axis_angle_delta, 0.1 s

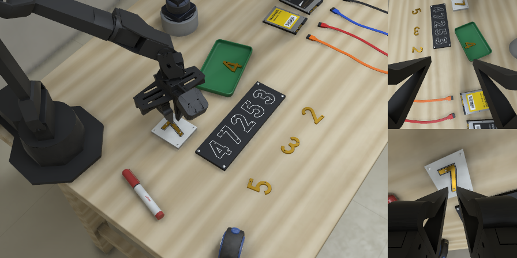R 243 -270 851, 8 -4 -100, 23 97 -2, 13. L 283 90 975, 1 -66 -75, -99 9 -10, 66. Camera 705 -654 1645, -42 40 -81, 74 67 -5

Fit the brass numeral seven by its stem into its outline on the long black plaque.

right position: 0.1 0.2 -0.8; rotation: 0.19 -0.90 -0.40 0.9; gripper: 1.5
left position: 0.0 0.0 0.0; rotation: 0.99 -0.10 0.01 0.1
